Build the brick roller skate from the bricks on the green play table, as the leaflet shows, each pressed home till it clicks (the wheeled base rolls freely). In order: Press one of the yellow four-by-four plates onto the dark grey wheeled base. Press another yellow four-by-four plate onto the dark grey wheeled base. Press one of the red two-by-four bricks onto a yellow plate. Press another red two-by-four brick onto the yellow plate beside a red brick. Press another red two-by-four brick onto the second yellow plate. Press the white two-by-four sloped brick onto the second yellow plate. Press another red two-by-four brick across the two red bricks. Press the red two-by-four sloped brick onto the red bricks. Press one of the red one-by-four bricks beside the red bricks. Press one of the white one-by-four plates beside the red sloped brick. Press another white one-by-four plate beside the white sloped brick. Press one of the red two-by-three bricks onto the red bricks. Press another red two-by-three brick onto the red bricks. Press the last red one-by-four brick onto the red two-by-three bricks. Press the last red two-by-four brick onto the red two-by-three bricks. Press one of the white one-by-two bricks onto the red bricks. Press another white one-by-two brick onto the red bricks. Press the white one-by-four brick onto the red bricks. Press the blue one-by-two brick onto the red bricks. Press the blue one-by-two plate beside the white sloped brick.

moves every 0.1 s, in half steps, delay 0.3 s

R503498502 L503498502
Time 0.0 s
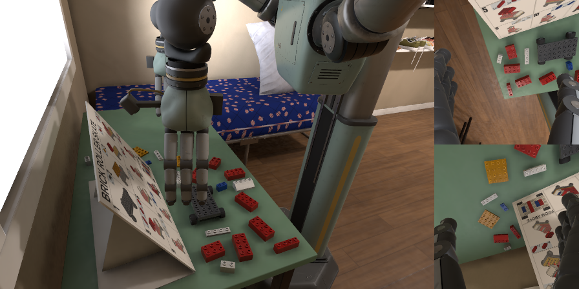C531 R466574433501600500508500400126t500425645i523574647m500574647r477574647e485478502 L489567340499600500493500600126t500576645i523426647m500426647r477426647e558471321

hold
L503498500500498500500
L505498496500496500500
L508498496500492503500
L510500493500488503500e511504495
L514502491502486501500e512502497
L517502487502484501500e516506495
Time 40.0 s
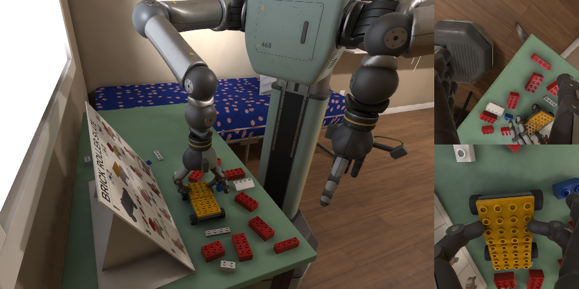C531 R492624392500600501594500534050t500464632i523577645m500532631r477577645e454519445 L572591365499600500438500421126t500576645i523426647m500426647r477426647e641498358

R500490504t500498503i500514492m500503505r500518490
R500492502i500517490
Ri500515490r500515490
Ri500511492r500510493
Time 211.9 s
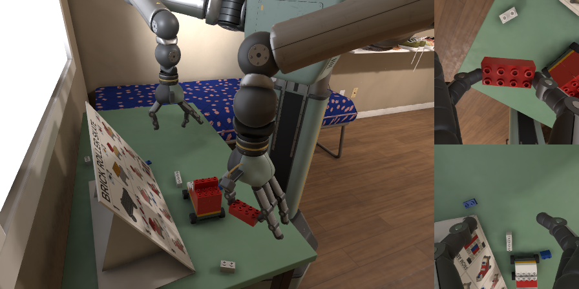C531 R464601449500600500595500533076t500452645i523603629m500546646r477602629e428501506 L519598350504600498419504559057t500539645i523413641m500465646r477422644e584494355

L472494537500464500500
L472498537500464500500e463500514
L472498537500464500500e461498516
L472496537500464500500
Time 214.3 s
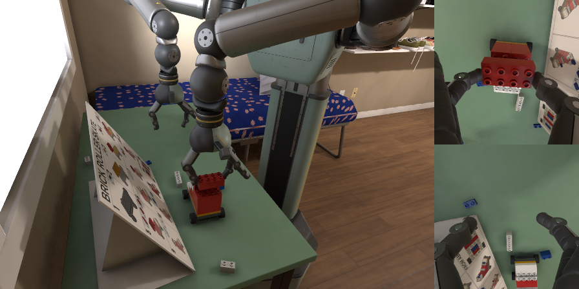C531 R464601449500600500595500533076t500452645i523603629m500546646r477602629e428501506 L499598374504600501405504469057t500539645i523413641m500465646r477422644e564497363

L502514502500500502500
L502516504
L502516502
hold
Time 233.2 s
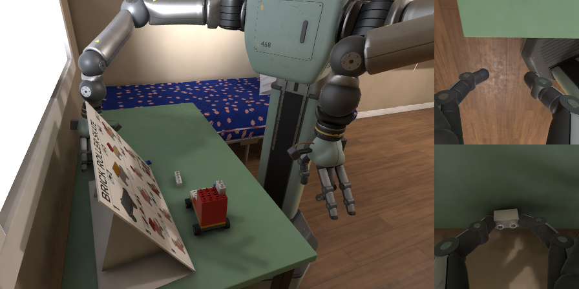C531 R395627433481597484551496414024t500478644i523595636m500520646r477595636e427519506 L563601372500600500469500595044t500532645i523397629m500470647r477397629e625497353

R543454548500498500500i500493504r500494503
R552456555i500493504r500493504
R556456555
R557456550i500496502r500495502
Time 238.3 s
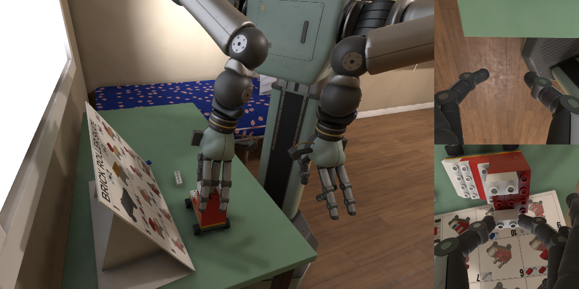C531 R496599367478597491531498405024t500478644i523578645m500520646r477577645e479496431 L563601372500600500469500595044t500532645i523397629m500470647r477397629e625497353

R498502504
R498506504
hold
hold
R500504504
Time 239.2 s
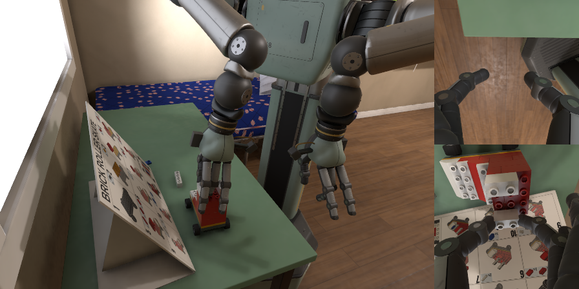C531 R496600367478597490531497405024t500478644i523578645m500520646r477577645e478497431 L563601372500600500469500595044t500532645i523397629m500470647r477397629e625497353

Rm500456474
hold
hold
hold
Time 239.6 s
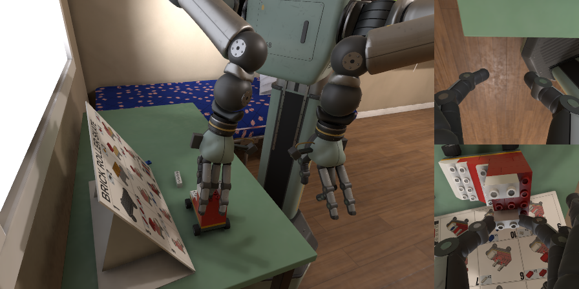C531 R496600367478597490531497405024t500478644i523578645m500520646r477577645e478498431 L563601372500600500469500595044t500532645i523397629m500470647r477397629e625497353

hold
R500504504t500524490m500464483
R500500504t500508497m500487496
R500500504t500499500m500499500
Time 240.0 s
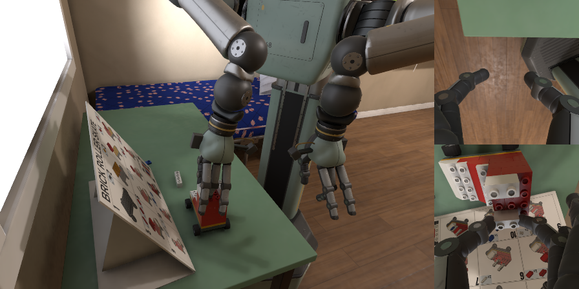C531 R496600366478597490531497405024t500478644i523578645m500520646r477577645e478498431 L563601372500600500469500595044t500532645i523397629m500470647r477397629e625497353

Rm500500499
Rm500500499
R500496504t500499500m500500499
R503480506500496500500t500497500m500502500
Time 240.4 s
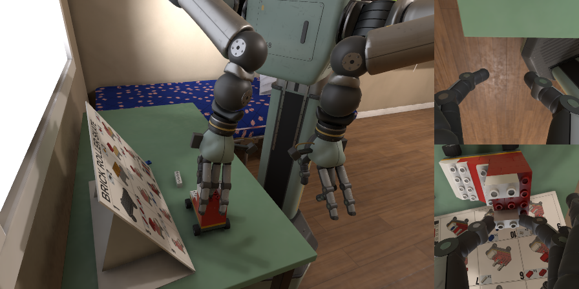C531 R496600366478597490531497405027t500477644i523578645m500521646r477577645e478497431 L563602372500600500469500595044t500532645i523397629m500470647r477397629e625497353

R507464505500488500500t500492500i500508496m500507500r500508496e499472508
R507458509500478498500t500488501i500514492m500511501r500514492e493464513
R503462512500468498500t500487501i500514492m500512501r500517490
R498468516500464498500t500487501i500513491m500512501r500513491
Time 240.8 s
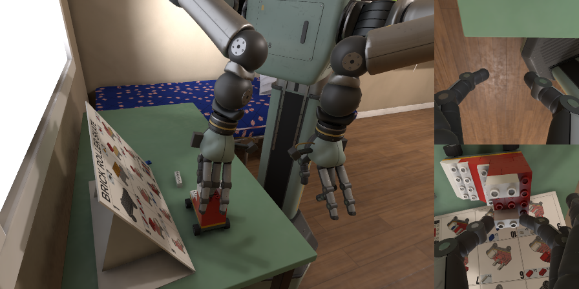C531 R496599367478597490532498405031t500475644i523578645m500523646r477577645e478496431 L563601372500600500469500595044t500532645i523397629m500470647r477397629e625497353

R494472521502464498500t500487500i500512491m500512500r500511492
R491478525502462498500t500489500i500509493m500511500r500508494
R487484529502462496500i500506495
R485490534502464498500r500503497
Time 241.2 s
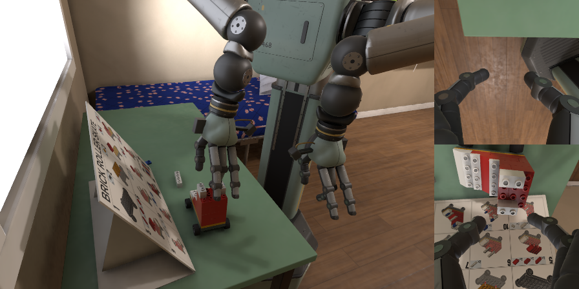C531 R497591369482597486552497414056t500462645i523593637m500536647r477593636e474489435 L563601372500600500469500595044t500532645i523397629m500470647r477397629e625497353

R483492534502464498500e469482531
R483496532504464498500
R481498532504464498500
R481500532502464498500r500501500
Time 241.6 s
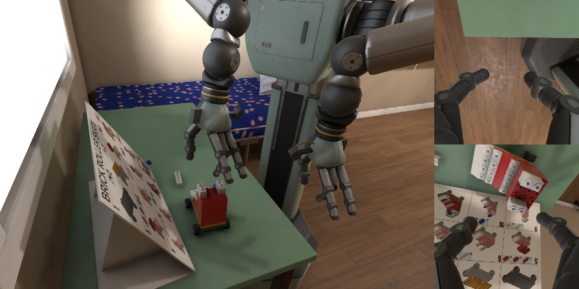C531 R495588375488598483574497432076t500453645i523602630m500546647r477601630e466484442 L563601372500600500469500595044t500532645i523397629m500470647r477397629e625497353

R483498534502462498500
R483498534504462500500
R481498532504464500500e483488526
R483500532502464500500
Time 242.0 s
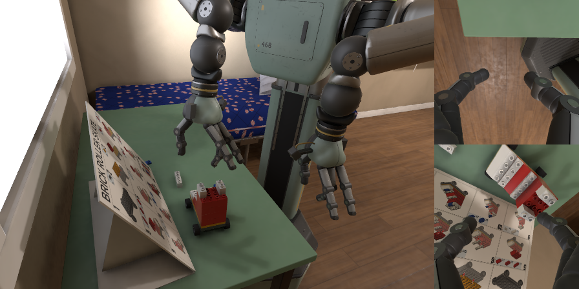C531 R491587381495598482589497455077t500452645i523602629m500547647r477603629e459481450 L563601372500600500469500595044t500532645i523397629m500470647r477397629e626497353

R483498532502464500500
R483498534504464500500
R481498532504464500500
R483500532504464500500
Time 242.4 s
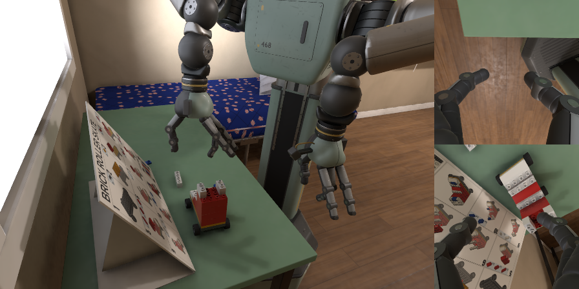C531 R488587388500599484598497482077t500452645i523602629m500547647r477603629e454479456 L563601372500600500469500595044t500532645i523397629m500470647r477397629e626497353

R483500532504464500500
R483498532502464500500e492488521
R483498532502462500500e494490519
R483498532504464502500e482508520
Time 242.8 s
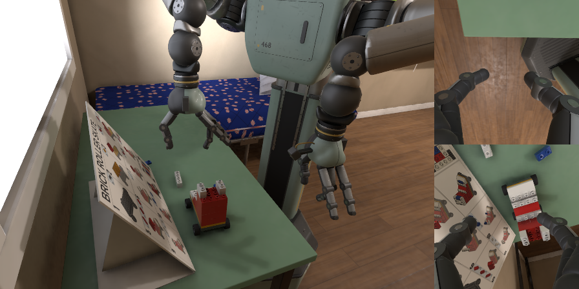C531 R484587395505599487599497510077t500452645i523602629m500547647r477603629e450478462 L563601372500600500469500595044t500532645i523397629m500470647r477397629e626497353

R483500532504464502500e480514518
R483500532502462502500
R483502532502464502500e488508517
R485506532502464502500e484518516
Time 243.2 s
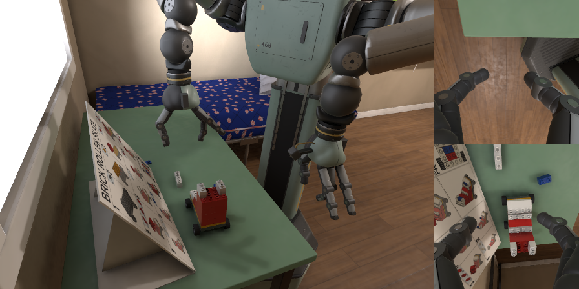C531 R480587401507599491593496537077t500452645i523602629m500547647r477603629e448477467 L563601372500600500469500595044t500532645i523397629m500470647r477397629e626497353

R487512529504464502500e487514509
R487518526504464502500e492514501
R488522519502462502500e488526499
R491526515502462504500e491526493
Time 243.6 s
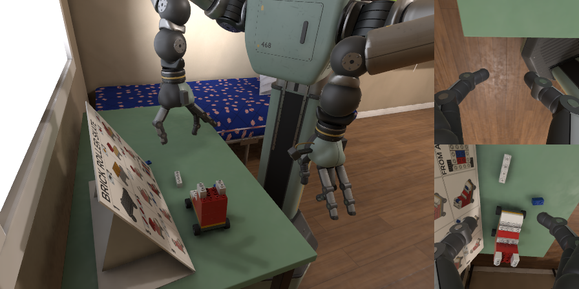C531 R477588408509599495579496561077t500452645i523602629m500547647r477603629e444479472 L563601372500600500469500595044t500532645i523397629m500470647r477397629e626497353

R495532513502464504500e500518484
R499534508502464504500e504518478
R500532502500464502500e498530480
R502532500500464502500e498530480
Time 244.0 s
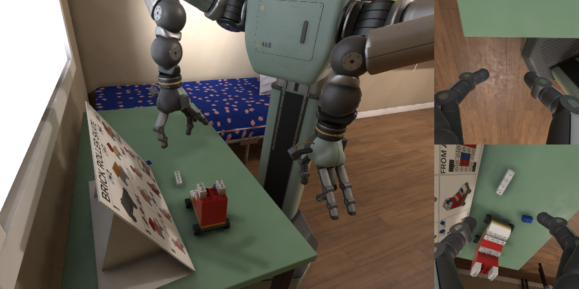C531 R474593412508600499558496581077t500452645i523602629m500547647r477603629e442483472 L563601372500600500469500595044t500532645i523397629m500470647r477397629e626497353

R500534502500464504500
R500534502500462504500
R502532502500462502500
R502532502500464502500e504530479
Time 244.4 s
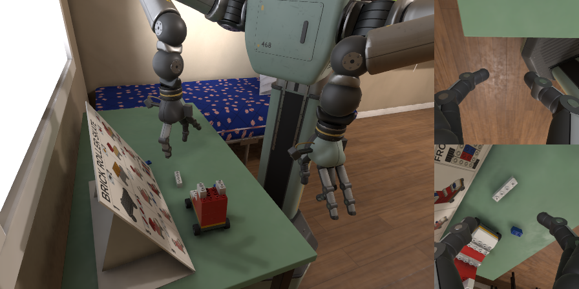C531 R474601413506600502534496594077t500452645i523602629m500547647r477603629e442488468 L563601372500600500469500595044t500532645i523397629m500470647r477397629e626497353

R500530502500468504500e500532484
R500518504500480502500e501520490
R500504502500492500500
hold
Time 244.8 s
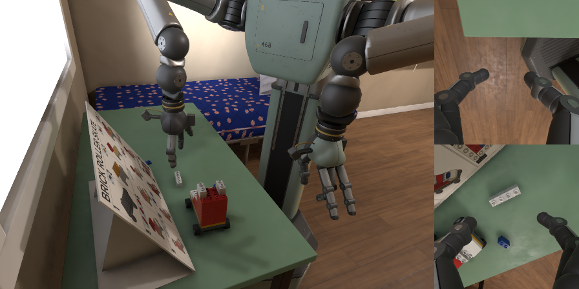C531 R474608413503600504506496600077t500452645i523602629m500547647r477603629e443492463 L563601372500600500469500595044t500532645i523397629m500470647r477397629e626497353

hold
R500514502500486502500
R500528502500470502500
R500536502500466502500e502530484
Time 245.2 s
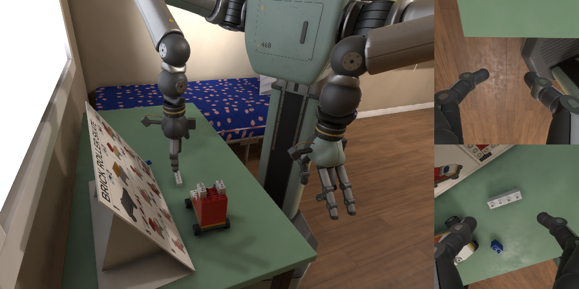C531 R474611413502600505497495600077t500452645i523602629m500547647r477603629e443494462 L563601372500600500469500595044t500532645i523397629m500470647r477397629e626497353

R500534502498468502500e497540490
R500520504498482502500
R500506504
hold
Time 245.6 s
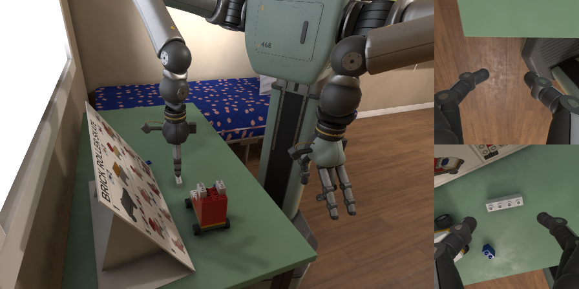C531 R474616413500600505480495598077t500452645i523602629m500547647r477603629e444497460 L563601372500600500469500595044t500532645i523397629m500470647r477397629e626497353

R502498502500500500500
R500502502
R498522500
R498542500500498500500
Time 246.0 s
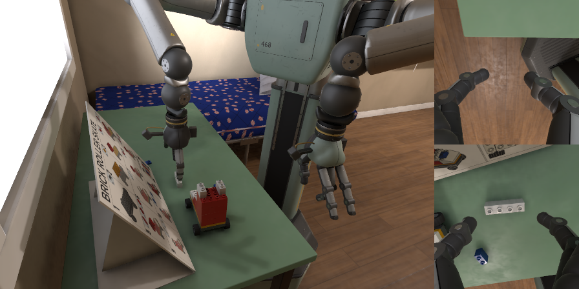C531 R474619413499600504472495596077t500452645i523602629m500547647r477603629e444500459 L563601372500600500469500595044t500532645i523397629m500470647r477397629e625497353

R500546500
R500540502e499540494
R500522502e496526500
Re496512502
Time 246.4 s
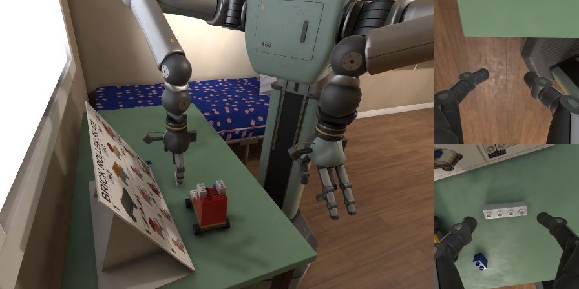C531 R474623413499600505471495596077t500452645i523602629m500547647r477603629e444504458 L563601372500600500469500595044t500532645i523397629m500470647r477397629e625497353

hold
hold
hold
hold
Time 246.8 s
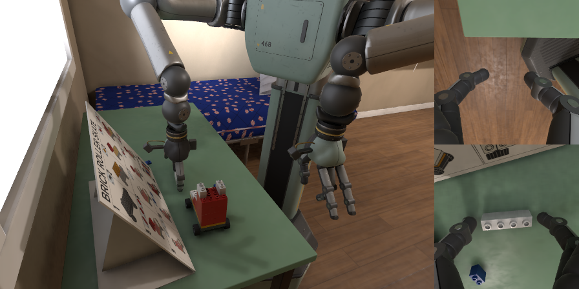C531 R474629412499600504471495595077t500452645i523602629m500547647r477603629e444509457 L563601372500600500469500595044t500532645i523397629m500470647r477397629e625497353

R500498500
hold
hold
hold
Rt500503500m500497500
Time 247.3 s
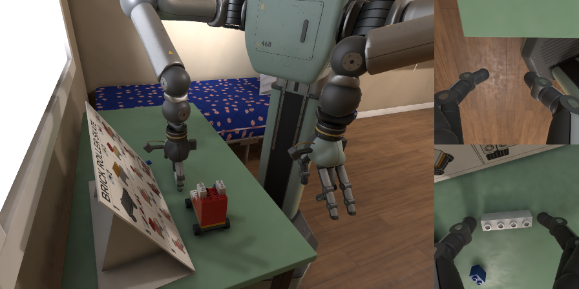C531 R474629412499600504471495596077t500452645i523602629m500547647r477603629e444509457 L563601372500600500469500595044t500532645i523397629m500470647r477397629e625497353

Rt500506500m500493500
Rt500510500m500490500
Rt500510500m500490500
Rt500504500m500495500
Rt500500499m500498500
Rt500512498i500497502m500479496r500498502
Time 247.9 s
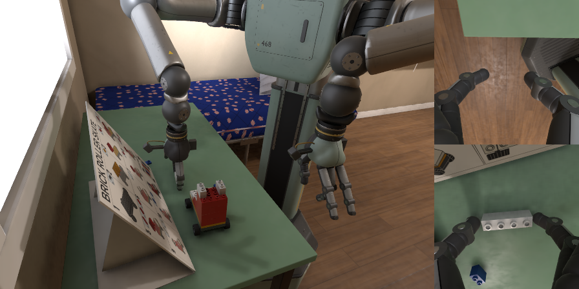C531 R474629412499600504471495596063t500458645i523602629m500539647r477603629e444509457 L563601372500600500469500595044t500532645i523397629m500470647r477397629e625497353

Rt500526494i500494505m500461487r500495504
Rt500535489i500494505m500451478r500492506
Rt500534490i500494505m500453480r500493505
R500486502500502500500i500494505m500454481r500494505
R500466502500506500500t500531492i500493505m500456483r500493504
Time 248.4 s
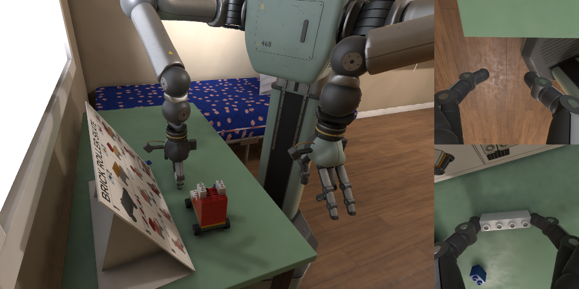C531 R474629412499600504471495596057t500460645i523599632m500535646r477599632e444509457 L563601372500600500469500595044t500532645i523397629m500470647r477397629e625497353

R500444502500516500500t500530492i500493504m500458484r500493504
R500428502500528500500t500529493i500494504m500460486r500493504
R500420502500534500500t500528493i500493504m500461486r500493504
R500420502500536500500i500493504m500461487r500493504e494456523
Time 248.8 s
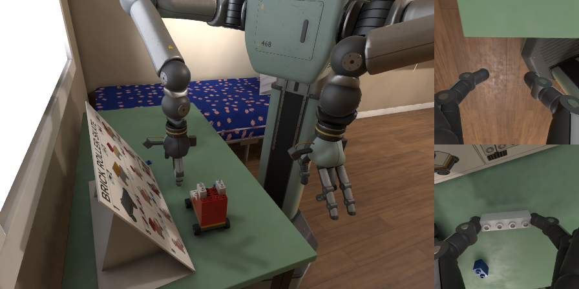C531 R474624412499600505474495597057t500461644i523591638m500535646r477590639e443507458 L563601372500600500469500595044t500532645i523397629m500470647r477397629e625497353

R500418502500538500500t500527494i500496502m500462487r500493504e496458523
R500418502500538500500i500497502r500494503e498458522
R504420496500538500500
R509426487500536500500
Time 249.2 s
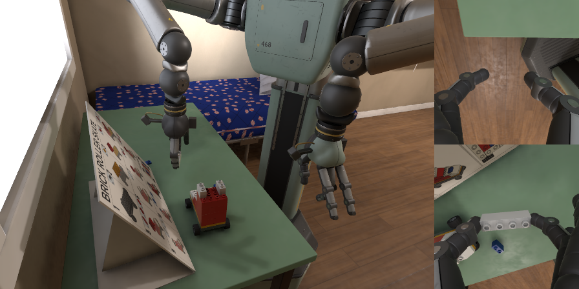C531 R474607412500600504500496600057t500461644i523583643m500535646r477582643e442498463 L563602372500600500469500595044t500532645i523397629m500470647r477397629e625497353

R519440470500536500500i500500499
R531462453500536500500
R540482440500538500500i500500499e540492444
R541494433500538500500i500497501e550486439
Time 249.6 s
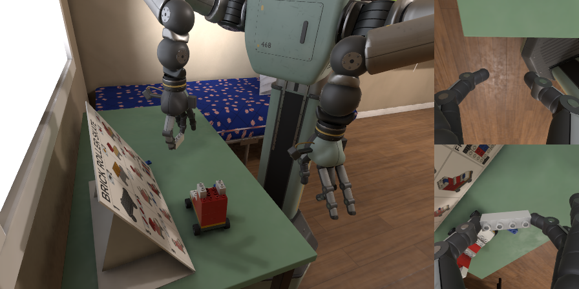C531 R475591410501600504528496596057t500461644i523581644m500535646r477578645e442490467 L563601372500600500469500595044t500532645i523397629m500470647r477397629e626497353

R541498433500536500500e550494441
R542500435500536500500
R540500436500536500500
R540498436498538500500
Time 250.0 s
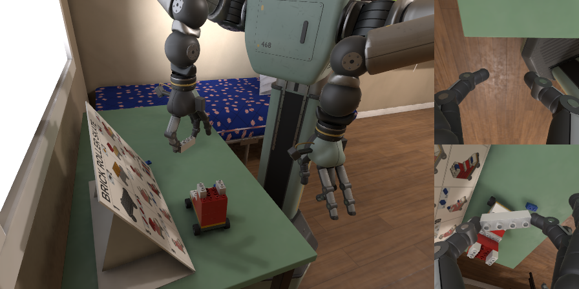C531 R484587396502600504554496584057t500461644i523580644m500535646r477578645e450487457 L563601372500600500469500595044t500532645i523397629m500470647r477397629e625497353

R542498435498536498500
R542500437498536498500e561508451
R540502438500536500500e569504453
R540502436500538500500t500529493m500460486e573516450
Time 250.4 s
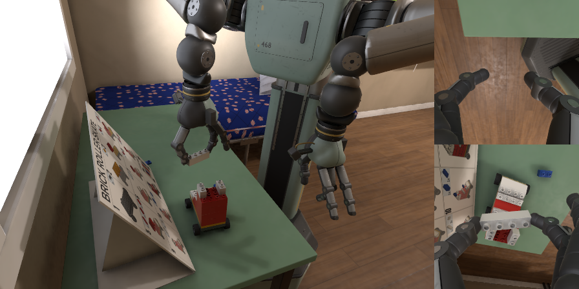C531 R493587381503600503575496565057t500461645i523578645m500535646r477578645e461490444 L563601372500600500469500595044t500532645i523397629m500470647r477397629e625497353

R535514446498534500500t500530492m500458485
R522530464498528500500t500531491m500457483
R510528483498518500500
R504512496
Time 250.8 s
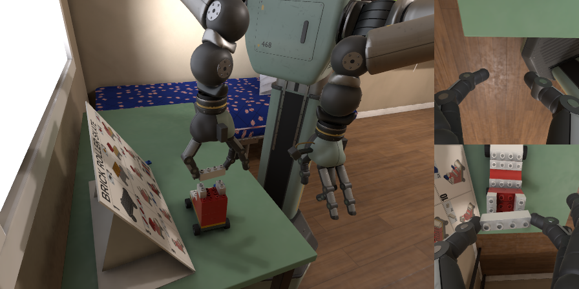C531 R502588366504600503591495542057t500461645i523578645m500535646r477578645e475492434 L563601372500600500469500595044t500532645i523397629m500470647r477397629e625497353

hold
R500498504
hold
hold
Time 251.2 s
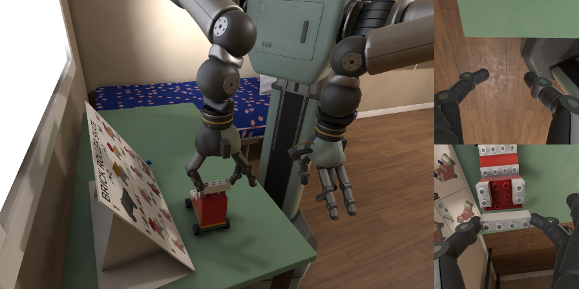C531 R504593362504600502595496532057t500461645i523578645m500535646r477578645e480498430 L563601372500600500469500595044t500532645i523397629m500470647r477397629e625497353

R496506504
R492514505498502502500
R492518505
R497516506
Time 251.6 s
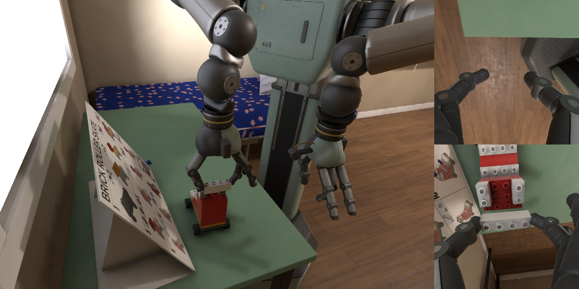C531 R504593362504600501595496532057t500461645i523578645m500535646r477578645e480498430 L563601372500600500469500595044t500532645i523397629m500470647r477397629e625497353

R499516506
R499514506
R498508504
hold
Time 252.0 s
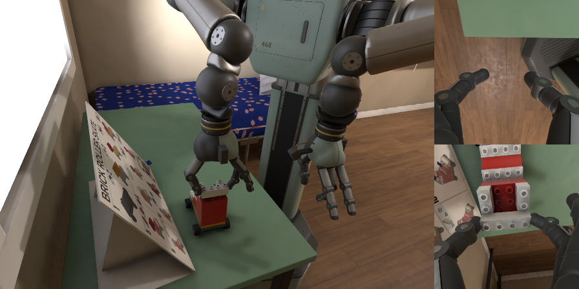C531 R503597363503600501595497532057t500461645i523578645m500535646r477578645e479500430 L563601372500600500469500595044t500532645i523397629m500470647r477397629e625497353

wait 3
R500498504
hold
hold
R500498504
R500500504502498500500
R500502504
R500506504
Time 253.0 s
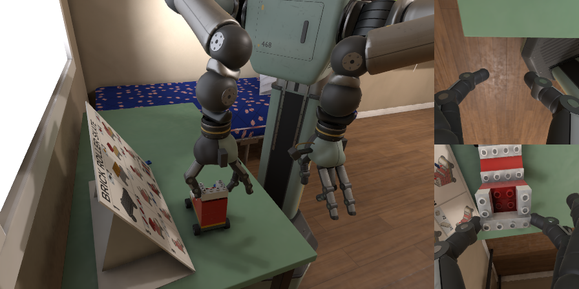C531 R503599363503600501595497532057t500461645i523578645m500535646r477578645e479501430 L563601372500600500469500595044t500532645i523397629m500470647r477397629e625497353

hold
hold
hold
hold
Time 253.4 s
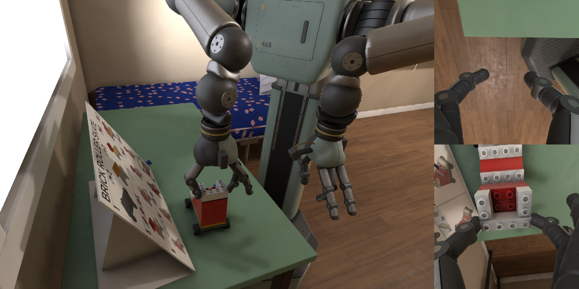C531 R503600363503600502595497532057t500461645i523578645m500535646r477578645e480502429 L563601372500600500469500595044t500532645i523397629m500470647r477397629e625497353

Rm500458484
R500502504
R500506504
R500508504
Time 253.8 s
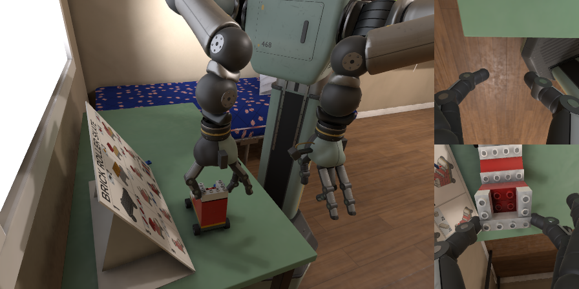C531 R503600363503600502595497532057t500461645i523578645m500535646r477578645e480502429 L563601372500600500469500595044t500532645i523397629m500470647r477397629e625497353

R500512504
hold
R500510504t500529492
hold
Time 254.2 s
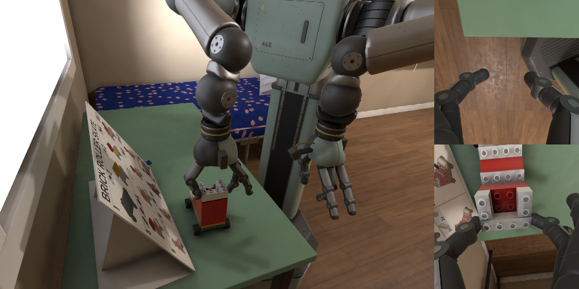C531 R503600363503600502595497532057t500461645i523578645m500536646r477578645e479502429 L563601372500600500469500595044t500532645i523397629m500470647r477397629e625497353

hold
R501510506
R501512506
hold
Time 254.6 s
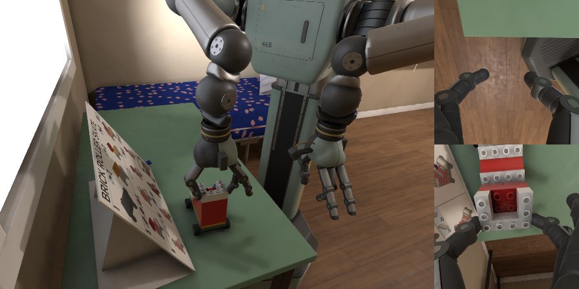C531 R503601363503600502595497532057t500461645i523578645m500536646r477578645e480502429 L563601372500600500469500595044t500532645i523397629m500470647r477397629e625497353

R500512504
hold
hold
R501508506t500525494m500464489
